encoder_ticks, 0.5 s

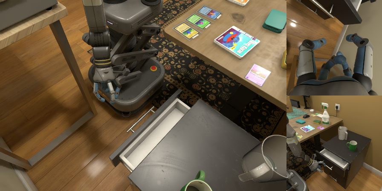R joints -39 55 118 -11 -30 64, 365 299 140, 39 45 -81, 91 -31 27, 39, tips 0 -34 123, 46 0 123, 0 18 123, 17 0 79. Torso joints 80. Camera 558 659 769, -40 -36 -84, -69 73 2
1604,2669,3392,1925,1709,2780,39,0,-34,123,46,0,123,0,18,123,17,0,79,80

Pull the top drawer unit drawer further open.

1562,2765,3369,1669,1556,3023,40,0,-34,123,46,0,123,0,19,124,17,0,79,80
